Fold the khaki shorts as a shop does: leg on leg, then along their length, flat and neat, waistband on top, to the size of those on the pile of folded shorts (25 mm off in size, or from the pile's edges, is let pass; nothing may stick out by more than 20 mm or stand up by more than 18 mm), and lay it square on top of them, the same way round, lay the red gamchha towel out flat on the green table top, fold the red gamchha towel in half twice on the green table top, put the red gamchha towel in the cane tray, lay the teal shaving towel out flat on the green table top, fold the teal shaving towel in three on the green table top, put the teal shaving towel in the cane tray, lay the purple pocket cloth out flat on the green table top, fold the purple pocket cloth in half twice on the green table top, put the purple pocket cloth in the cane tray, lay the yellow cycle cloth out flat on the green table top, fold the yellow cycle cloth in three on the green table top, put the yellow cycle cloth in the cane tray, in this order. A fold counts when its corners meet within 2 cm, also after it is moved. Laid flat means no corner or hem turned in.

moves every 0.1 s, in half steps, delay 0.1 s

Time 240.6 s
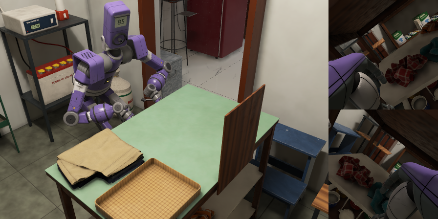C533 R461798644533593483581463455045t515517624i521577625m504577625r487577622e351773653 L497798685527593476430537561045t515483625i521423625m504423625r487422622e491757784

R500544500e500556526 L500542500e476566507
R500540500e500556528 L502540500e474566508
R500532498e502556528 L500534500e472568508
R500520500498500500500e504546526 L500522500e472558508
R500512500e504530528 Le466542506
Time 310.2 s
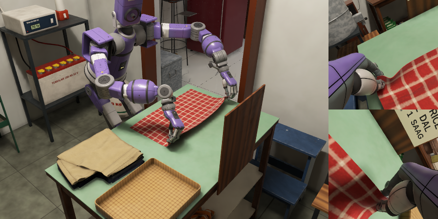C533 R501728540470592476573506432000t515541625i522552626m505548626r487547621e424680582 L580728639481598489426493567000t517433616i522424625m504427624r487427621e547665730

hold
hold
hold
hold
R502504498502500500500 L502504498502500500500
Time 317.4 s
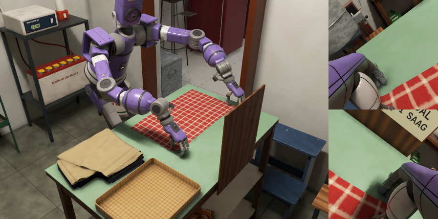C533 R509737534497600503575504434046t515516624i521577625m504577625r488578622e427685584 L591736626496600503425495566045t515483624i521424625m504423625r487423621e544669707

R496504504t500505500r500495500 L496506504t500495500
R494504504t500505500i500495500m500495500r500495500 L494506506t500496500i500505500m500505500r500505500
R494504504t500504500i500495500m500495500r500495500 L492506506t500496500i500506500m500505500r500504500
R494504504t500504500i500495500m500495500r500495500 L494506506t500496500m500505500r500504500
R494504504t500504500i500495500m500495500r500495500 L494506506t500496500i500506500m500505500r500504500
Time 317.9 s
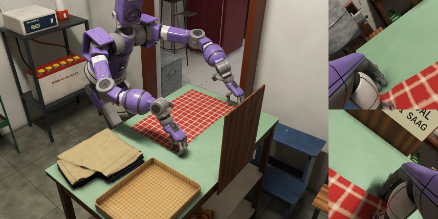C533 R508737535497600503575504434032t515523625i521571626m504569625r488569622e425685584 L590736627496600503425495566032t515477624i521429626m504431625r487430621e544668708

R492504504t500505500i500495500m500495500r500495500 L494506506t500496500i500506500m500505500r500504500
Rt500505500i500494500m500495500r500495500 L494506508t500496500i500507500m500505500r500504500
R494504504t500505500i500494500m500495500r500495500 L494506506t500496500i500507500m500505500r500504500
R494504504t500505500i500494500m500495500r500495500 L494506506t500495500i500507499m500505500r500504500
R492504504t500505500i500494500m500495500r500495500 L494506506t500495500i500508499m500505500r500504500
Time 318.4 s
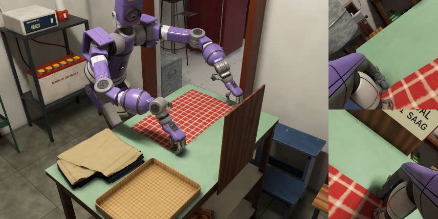C533 R507737536497600503575504434018t516530625i521564626m504561625r488562622e423685583 L588736628496600503425495566019t516471624i521436626m504439625r487436621e544668710

Rt499505500i500493500m500495500r500495500e494494496 L494506506t499496500i500507499m500505500r500504500
R494504502t499505500i500493500m500495500r500495500 L494506506t499495500m500505500r500504500
R494504504t500505500i500493500m500495500r500495500 L494504506t500495500i500505500m500505500r500504500
R492504504t500505500i500493499m500495500r500495500 L494504506t500495500m500505500r500504500
R494504504t500505500i500492499m500495500r500495500 L494504506t500495500i500505500m500505500r500504500
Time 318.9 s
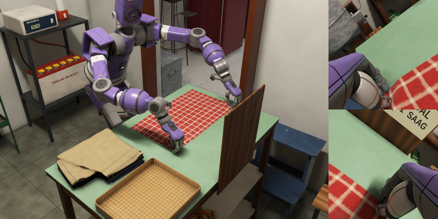C533 R506737537497600503575505434003t515537625i521556626m504554626r488554622e421685582 L587737629496600503425495566004t515464625i521444625m504446626r487442621e545668712

R494504504t500506500i500493499m500494500r500495500 L494504506t500495500i500505500m500505500r500505500
R494504504t500507499i499493498m500494499r500495500 Lt500494500i500505500m500506500r500505500
Rt500508499m500494499r500496500 L496506504t500494499i500506499r500505500
Rt500508499i499498499m500497499 Lt500493499i500506498r500505500
Rt501516494i499493498m500494497 Lt500493499r500505500
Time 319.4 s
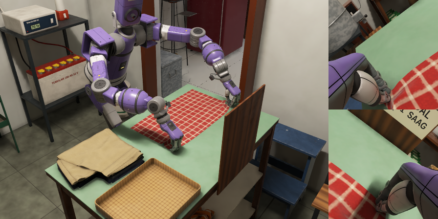C533 R505737538497600503575505434000t515540626i521550625m504550627r487548622e420685582 L586737630496600503425495566000t515459625i521450626m504452626r487449622e545668713

Rt503529486i498484493m501490494 Li500504499
Rt505540479i497476488m501486492 Lt501490496i499505498m500504498
Rt505537481 Lt503477490i498513495m501508496
Ri495479489 Lt505466481i498520490m501511493
Lt506465481i498521490
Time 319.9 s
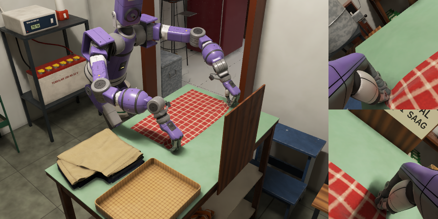C533 R505737538497600503575505434000t514545625i522549625m505550627r488547622e420685582 L586737630496600503425495566000t514456624i520450626m505453626r487453621e545668713

Ri496478489
L500506500
Lt505468482
hold
hold
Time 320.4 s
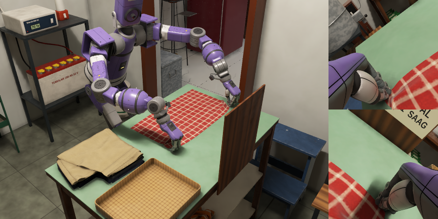C533 R505737538496600504575505434000t513547624i522549625m505547625r488547622e420685582 L586737630496600503425495566000t514454624i522450625m505453625r487453621e545668713

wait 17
R496494502498500498500 L496496504498500498500
R492484504496500496500 L492486508496500496500
R487470509494500494500 L487472513494500492500
R483462513494500492500 L483462517493500490500
R479460517493500490500 L479460521493500490500e505472548
R477462517491500490500 L479462521491500490500
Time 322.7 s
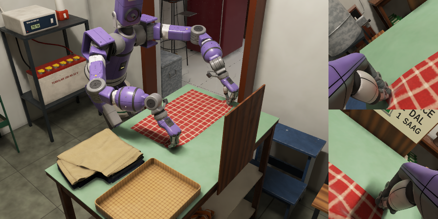C533 R502731540501600499575498434000t513547624i522549625m505547625r488547622e411684581 L584731633502600499425502566000t514454624i522450626m505453625r487453621e547664722

R473464520491500490500 L475464522491500490500t501503501i499499500m499496500r500496500
R473466522493500490500 L473466524492500492500t500504500i500498500m498496500
R471468524493500490500 L473466524492500492500t500503500
R471470526493500490500t502496500i499501500m499503500r500504500 L473470524494500492500t500499498i500502499
R475476522494500492500 L475476522496500492500t500496498i500503499
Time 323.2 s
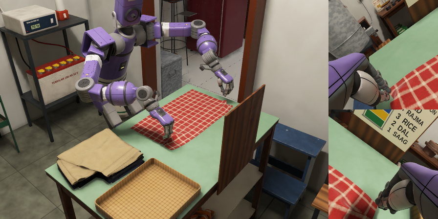C533 R496722545510599491574487435000t514547624i522549625m505547625r488547622e397682580 L577722638510599491425513565000t514458624i522448626m503450625r487449621e547661733

R481484517496500494500t500495500i500501500m499503500r500503500 L481484517496500494500t500496499m500501500
R490492509t501507497i500494498m499500500 L490492509
R496498502
Rt500502499i500498499m499500500
hold
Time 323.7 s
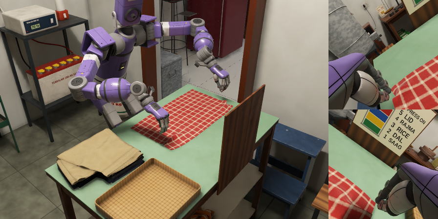C533 R492719548513598489574482435000t514545623i522551626m503550626r488551622e393681581 L574719641513598488426517565000t514457624i522448626m503450626r487449621e546661737

Rt500500499
Rt501502499m501500500 Lt501497499m501501499
R502500498t501500499i501500500m501502500r500502500 L502500496t501499500i500501500m500499500r500498500
R506502496500500502500t500490501i500509501m500510501r500509500 L508502492502500502500t500509501i500492501m500492501r500491501
R512504491502500504500t500479501i501519501m498520501r500519500 L513506487t500520500i500484501m499481500r500483501
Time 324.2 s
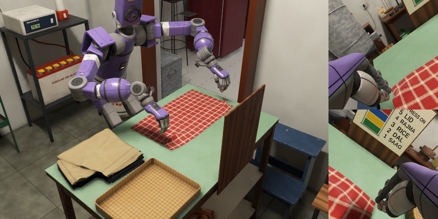C533 R493719548513599489574483435000t514542623i523553626m503553625r488553622e394681581 L575719640512599489426517565000t514458624i523447626m503448626r487446622e547661736

R517508487504500504500t500477501i499520500m500521500 L519508481504500504500t500522501i500481501m501484500r500480500
R519510485504500504500i499515499r500510500 L523510479504500504500t500517500i499484500m501488499
R519512485504500504500r500507500 L523510477504500506500i499491499m501492500e502498464
R519512485504500506500m501502500r500505500e528496496 L521514479t501502500i499497499e498496466
R517514487504500506500t501499500 L521514479504500504500r500499500
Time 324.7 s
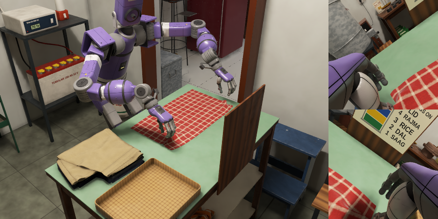C533 R497721544509599493575489434039t514520624i522574625m503573625r487572622e401681580 L580721635509599492425512565038t514480624i522427626m504428626r487427622e547660728

R517514487502500504500t501500501i499500500 L519516481504500504500t501500500
R515518487502500504500 L517516483504500506500
R515518487504500504500 L517518483
R515518487504500506500 L519518483502500504500
R515522487504500506500 L517522483504500506500
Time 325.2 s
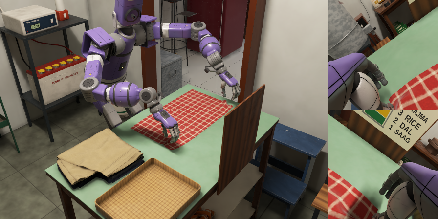C533 R501726541505600496575494434039t515520625i521574625m504573626r487574622e408682580 L584726630505600496425506566038t515480624i521427626m504427626r487426622e547662720

R517524487 L517524485504500506500
R513526489502500504500 L513528487504500504500
R510528493502500504500 L511528489504500504500
R506530496504500504500 L508528494
R502532498502500502500 L504530498
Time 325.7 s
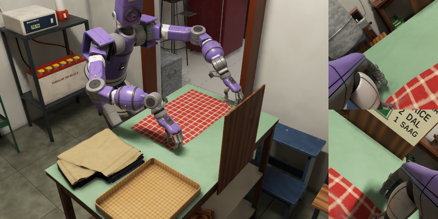C533 R504733539501600499575499434039t515520625i521574625m504573626r487574622e415684581 L588732627500600499425501566038t515480624i521427626m504427626r487426622e545666713

R500528500 L500530502
R500522500 L500522500
R500514500 L500514500
L500508500
Rt500501500 Lt500499500
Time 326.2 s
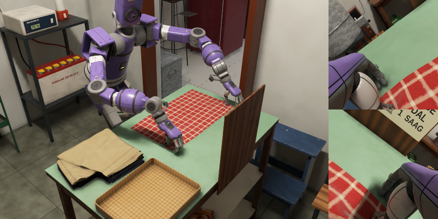C533 R504737539501600500575499434039t515520625i521574625m504573626r487574622e415686582 L588737627501600499425501566039t515480624i521427626m504427626r487426622e545668712

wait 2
Rt500506500i500495500m500494500r500495500 Lt500495500i500507499m500506499r500505500
hold
Ri500495500m500494500r500494500 Li500507500m500505500r500505500
Rt501506500i500495500m500494500r500494500 Lt501495500i500505500m500504500r500505500
Rt501506500i500495500m500494500r500494500 Lt501495500i500504500m500504500r500505500
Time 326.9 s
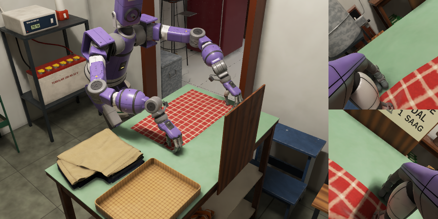C533 R504737539501600500575499434028t514524625i521568625m504566626r487567622e415686582 L588737627500600499425501566029t514478624i521434626m504433625r487432622e545668712

Rt501506500i500495500m500494500r500494500 Li500506500m500505500r500505500
Rt500507500i500495500m500494500r500494500 Lt501494500m500505500r500505500
Rt500506500i500495500m500494500r500494500 Lt501494500i500505500m500504500r500505500
Rt500507500i500495500m500494500r500494500 Lt501494500i500506500m500505500r500505500
Rt500508499i500495500m500494499r500494500 Lt500494500i500506500m500505500r500505500
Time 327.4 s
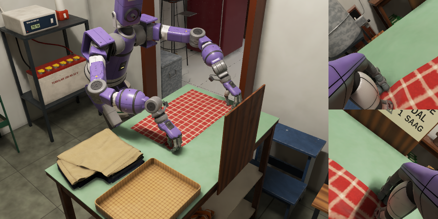C533 R504737539501600500575499434013t515530625i521560626m504558626r487558622e415686582 L588737628500600499425501566017t515473625i521442626m504440625r487440622e545668712

Rt500509499i500495500m500493499r500494500 Lt500493500i500506500m500505500r500505500
Rt501508499i500494500m500494499r500494500 Lt500493499i500506499m500505500r500506500
Rt501507500i500494500m500495500r500494500 Lt501492499i499507499m500505500r500506500
Rt501506499i500493499m500495500r500494499 Lt501492499i499506499m500505500r500506500
Rt500507499i500493498 Li500505499m500505500r500506500
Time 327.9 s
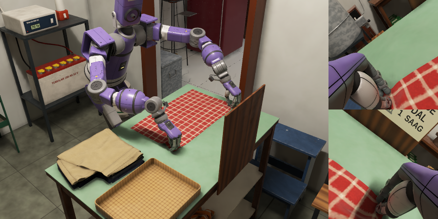C533 R504737539501600499575499434000t515539625i521553626m504549625r487549622e415686582 L588737627501600499425501566002t515466625i521450625m504447625r487448622e545668712

Rt500507499i500493498 Lt500494500m500505500
Ri500496499 Lt500494500m500505500
Rt500507499 Lt500493500
Rt502515494i499493497m501495498 Lt500491499
Rt503528487i498485493m501492495 Lt501490497i499504498m500502498
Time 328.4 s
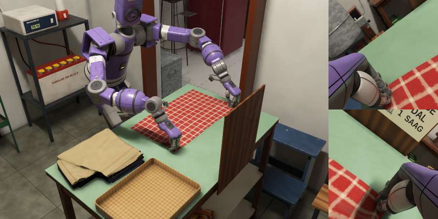C533 R504737539501600499575499434000t514542625i522550626m504547626r487547621e415686582 L588736627501600499425501566000t514462626i522452625m504453626r487453622e545668712

Rt505536480i497479490m501489494 Lt503477491i498511495m501506497
Rm501490494 Lt505467484i497519491m501509495
Lt506464480i497521489m501510494
Lt506466481
hold
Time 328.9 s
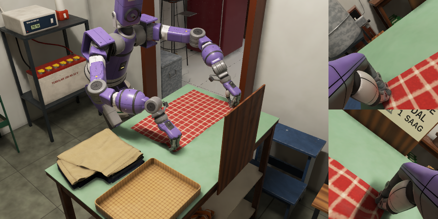C533 R504737539501600499575499434000t514546623i522550626m505546625r487547621e415686582 L588737627501600499425501566000t514456624i521452625m504454625r487453622e545668712

L500506502t506468482
hold
hold
hold
R498506500
hold
hold
hold
hold
hold
R498506502 L498506502
hold
hold
L500506502
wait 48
R498502500t505530483i497482492r500501500 L500502502t506469483m501509495
R498498500t503517491i498493496m500501498r499509502 L500498502t504483492i499509496m500499499r499492501
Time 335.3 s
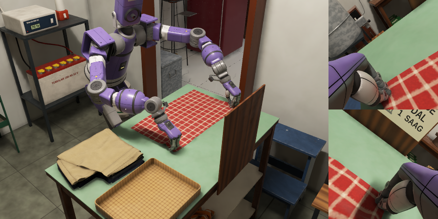C533 R504737539501600499575499434000t514546623i522550626m505547625r487547621e415686582 L587737627501600499425501566000t513455623i521452625m504454625r487453622e545668713

R500490500t501487501i500512500m499516501r499521502 L500490502t502510500i501486502m499481502r499479502
R500484500t501469501i501529501m499528501r499529502 L500484500t502527502i501473502m499466503r499472501
R500482500t501470502i501526499m500531502r500526500 L498482500t501532502i499473501m499472502r500474500e502486500
R498484502t500475500i499520499m500519499r501515498 L498486500t500525501i499479499m501487499r502485498e500484502
R500488502m500510499r501507498 L498488500i499489498m501493498r501492498
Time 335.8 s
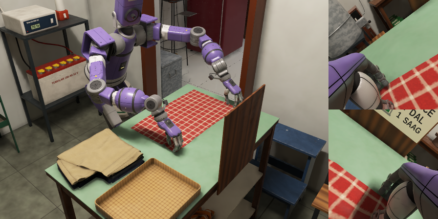C533 R504734539501600499575499434045t515518625i522578626m504578626r487579623e414685581 L587734628501600499425501566045t515483625i522424627m503423627r487421623e545666713

R500490502r501503499 L500490500
R500492502t500498500 L498492502
R498494502 L498494502
R494496506 L494496502
R491498511 L492498502
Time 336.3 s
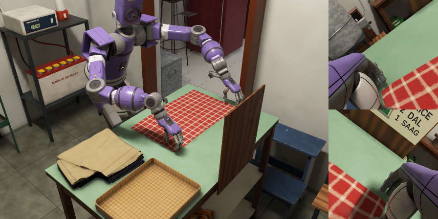C533 R503732540501600499575499434054t515513624i521581625m504581625r487582622e414684581 L587732628501600499425501566054t515487624i521419625m504419626r487418621e546665714

R491498511 L492498504
R492500508 L492500504
R496504506 L494504502
R498508504 L498508500
R500510500 L500510500
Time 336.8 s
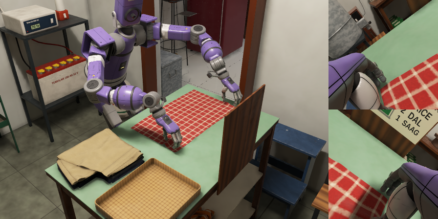C533 R502732542501600499575499434054t515513624i521581625m504581625r487582622e411684581 L585732629501600499425501566054t515487624i521419625m504419626r487418621e546665715

R500510500 L500510500
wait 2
R500500500
hold
R500502500
R500504500 L500504500
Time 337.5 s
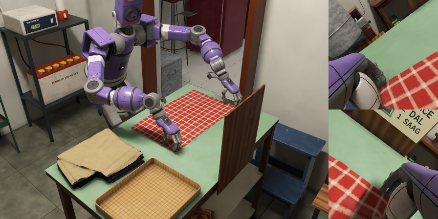C533 R502733542501600500575499434054t515513624i521581625m504581625r487582622e411685581 L585733629501600499425501566054t515487624i521419625m504419626r487418621e546665715

R500510500 L500510500
R500514500 L500516500
R500518500 L500518500
R500516500 L500516500
R500512500 L498512500
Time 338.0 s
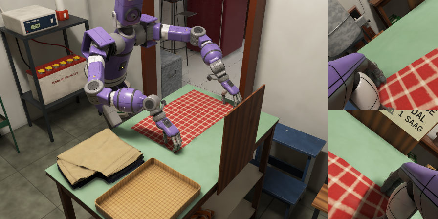C533 R502737542501600500575499434054t515513624i521581625m504581625r487582622e411686582 L585737629501600499425501566054t515488624i521419625m504419625r487418621e545667715

R500506500
hold
L500508500
hold
Rt500503500i500497500m500497500r500497500 Lt501496500i500503500m500503500r500503500
Rt500509500i500492500m500492500r500492500 Lt501490500i500508500m500508500r500508500
Rt500513500i500488500m500488500r500488500 Lt500487500i500512500m500512500r500512500
Rt501507500i500497500m500499500r500495500 Lt501493500i500503500m500501500r500505500
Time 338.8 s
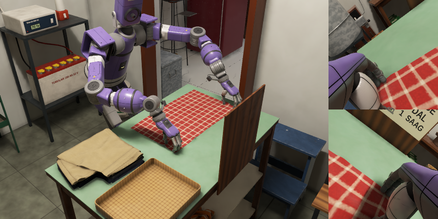C533 R502737542501600499575499434046t515516624i521576625m504577625r487577622e412687582 L585737629501600499425501566046t515484624i521423625m504423625r487423622e545667715

Rt502520496i500491498m500496499r500496500 Lt502480496i499510498m500504499r500504500
Rt503532490i500484496m501492497r500496500 Lt503468490i499516496m500508497r500504500
R500506498t503533488i499481495m501489497 Lt504466488i499519495m500511497
Rt502523491i499485496m500490498r500495500 Lt503477491i500515496m500510498r500505500
Rt501510497i499491498r500495500 Lt501492498i500509498m500506500r500506500
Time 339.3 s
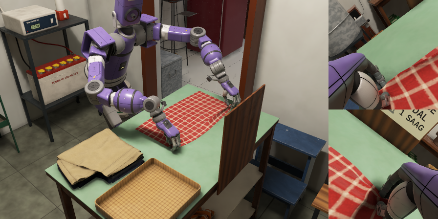C533 R502737542501600499575499434004t517545617i521560622m504567623r488568622e412687582 L585737629501600499425501566002t517454618i520439623m504435623r487432621e545668715

Rt500502501i500494499m500496500r500494500 Lt500500501i500505500m500503501
Rt499497503i500496500m500498501r500494500 Lt499504502i500503500m500501501r500505500
Rt499494503i501497500r500495500 Lt499505503i500503500m500501501r500505500
Rt499494503i500499501m500499501r500496500 Lt499507503i500501500
Rt499494502 Lt499507503i500499501
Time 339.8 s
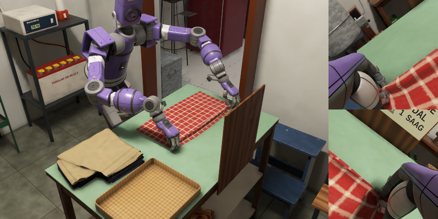C533 R502737542501600499575499434004t517542621i521559624m504562624r487560622e411687582 L585737629501600499425501566004t516458621i521440624m504438624r487439622e545668715

Rt499495502i500501501r500498500 Lr500502500
Rt499496502m500500501 Lt500504502m500499501
Rt499497501r500499500
Rr500499500
Rr500498500 Lt500503501m500500501r500501500
Rt499498501i500501501
Rt500500501m500499500 Lt500501500m500501500
Rt501510497i500495498m500496499 Lt501491497i500506499m500503499
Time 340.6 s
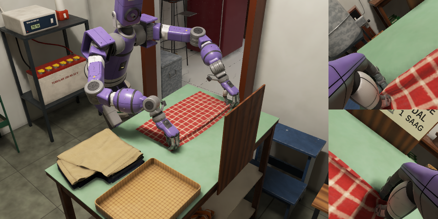C533 R502737542501600499575499434009t515536623i521559625m504562625r488556622e411687582 L585737629501600499425501566010t515464623i521440624m504439625r487443622e545668715

Rt502522491i500488495m500492497 L500506500t502479491i499512496m500507497
Rt504530485i499483492m500490496r500499500 Lt504471486i499517493m501509496
Rt503526487i499484494 Lr500501500
Li500515494
R502502498m501493498r500499500 Lm500507497r500502500
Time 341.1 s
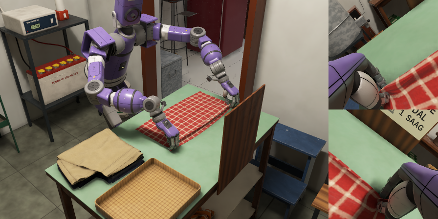C533 R502737542501600499575499434000t515542622i520557624m504557624r488555622e411687582 L585737629501600499425501566000t516458622i520443624m505442623r487444622e545668715

Rt504526486i500483493m501492497r500498500 L502502500t503475487m500508497
Ri500482493m501491497 Lt503475487i499516493
Rt504527486 Lr500501500
Lt503474487i498517493m500508497
Rt504528485i501482492m500491496r500498500
Lr500501500
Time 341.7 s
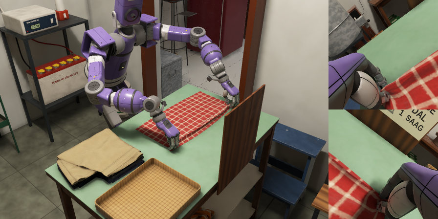C533 R502737541501600499575499434000t515541622i520556625m504556624r487553622e412687582 L585737629501600499425501566000t516458622i521443624m504443624r487445622e545668714

Lt503474486i499518493m501509497
R500502500t503529485i497482492 Lt504473486r500501500
R500494500 L500496502
R500486500 L500488504i500519492m500509496r500501500
R498476500 L498476504m500509496
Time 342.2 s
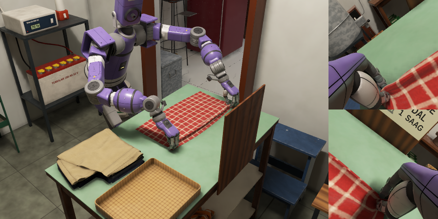C533 R502736541501600500575499434000t516542622i520556625m503556624r487552622e412686582 L585736629501600499425501566000t517458622i522443625m505443624r487447622e546667715

R496470502498500496500i500481492m501491496 L494470506498500498500t503472485r500501500
R492470504496500494500e480484493 L491470511496500494500t502472485i493515493m500510496r500501500
R488472509494500494500 L487472515494500492500i492513494r500501500
R487474511494500494500r500499500 L481474517494500492500
R485478513496500492500m501490496 L481478517496500494500i495516493e502482534
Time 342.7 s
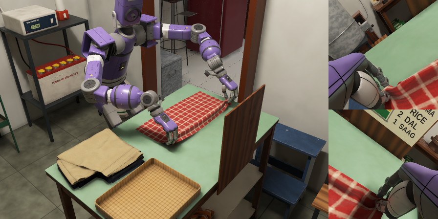C533 R500729543505600495575494434000t517542622i524556625m504556625r487552622e406683580 L582729632505600495425507566000t516458622i524446624m503444624r487448622e547664722

R487484511496500494500 L483482515496500496500
R488490509498500496500t502529485 L487488511496500496500t504472485r500501500
R494496504i496481491
L498500502500500500500
R500500500i497480491
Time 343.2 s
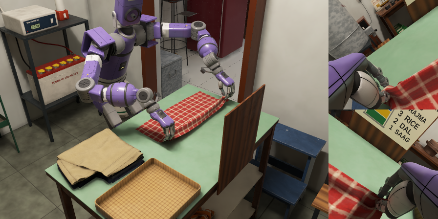C533 R497726545508599494575490434000t516543622i520557625m504555625r488551622e402683580 L580726634508599493425511565000t516458622i525446625m503444624r487449622e547662726

hold
hold
Rr500499500
hold
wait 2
R494490506496500498500 L496490504498500498500
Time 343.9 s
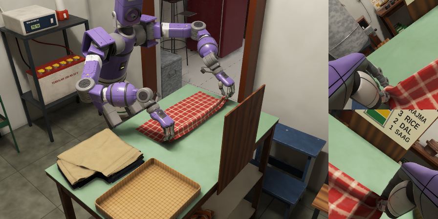C533 R497726545508600494575490434000t516544622i516558625m504554625r488550622e402683580 L580726634508599493425510565000t516458622i525446625m503444624r487449622e547662726

R489478513494502494500 L491478511496502496500
R479468519494502492500 L485466517494502492500
R473464524491504490500 L479462521491504490500
R471466526491504490500 L477466523489504489500
R472472528491504488500 L475472526489504489500
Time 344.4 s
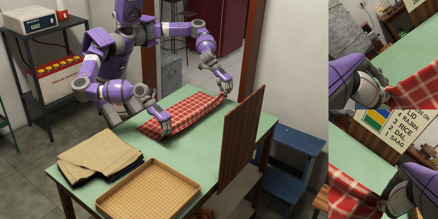C533 R493719549514598487572481434000t516544622i516558625m504554625r488550622e393681581 L577719637513598487427518566000t516458622i525446625m503444625r487449622e547661735

R472480528491502488500 L475480526491504490500
R472486528489502489500 L475486526491504490500
R472494528489504491500 L475494526489502489500
R470502528489504489500 L474502528489502487500e492508537
R470510528489502487500 L474512530489502487500e490514539
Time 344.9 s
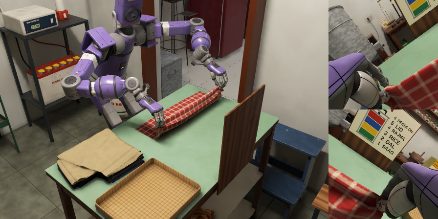C533 R486715556523595478568468434000t516543622i516558625m504554625r488550622e382680583 L571715644523595478432532566000t516458622i525446625m503444625r487449622e545663746

R468518530487500487500 L472520530487500487500
R470524530485498487500 L472526532485500487500
R468532530487500487500 L470532532485500487500
R468532530487500485500 L470532532487500485500
R468532530487500485500 L472530530487500485500
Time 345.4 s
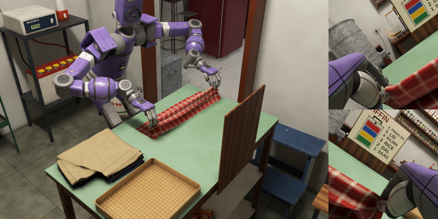C533 R479720563534588467563453438000t516543622i516558625m504554625r488550622e371679588 L564721651534588467437547561000t516457622i525446625m503444625r487449622e542670755

R470530530485500487500 L472528528487500485500
R472528528487500487500 L474528528487500487500
R472530528487500487500 L474532528487500487500
R473530526487500487500 L474530528487500487500
R479524521489500489500 L477524521489500489500e492518506
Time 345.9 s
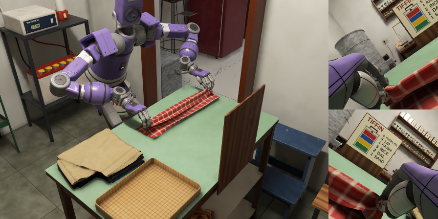C533 R471728570544579457556438445000t516543622i516558625m504554625r488550622e365681591 L557728658544579457443562555000t516457622i525446625m503444625r487449622e538677761

R485518515492500492500 L485518515492500492500e496510502
R492508506496500496500 L492510506
R496504502
R500500500
hold
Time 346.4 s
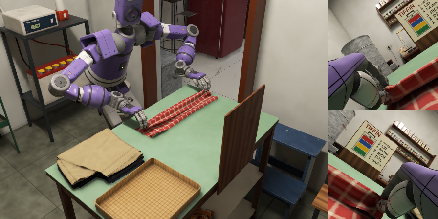C533 R469730573548574454553433448000t516543622i516557625m504554625r488550622e365682592 L554731661548575453446567552000t516457622i525446625m503444625r487449622e538679761

hold
hold
hold
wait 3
R502492498502500502500 L502492498502500502500
R504484496504500506500 L504482496504500504500
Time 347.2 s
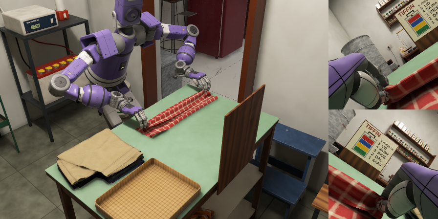C533 R469730573548575454554434448000t516543622i516557625m504554625r488550622e365682592 L554730661547575454446566552000t516457622i525446625m503444625r487449622e538678761

R508472492507500510500 L508472492508500508500
R509466489511500511500 L511466489511500511500
R511462485513500511500 L513462485511500511500
R513464485511500511500 L513464485511500511500
R515464485511500511500 L515466483513500513500
